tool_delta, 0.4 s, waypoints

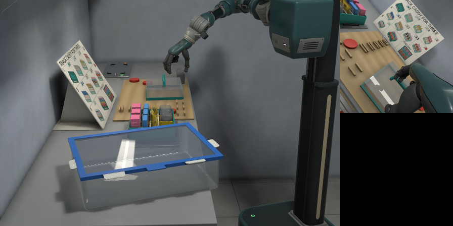R 26 519 2059, -4 100 3, -94 -2 -34, 64, tips 15 7 125, 24 86 125, 6 86 125, -10 40 66, -22 39 60. Base. Camera 644, -1 33 94, 100 2 0

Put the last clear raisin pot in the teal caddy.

R367434508504504534499t500500500i499500500m500500500r500500499l500500500
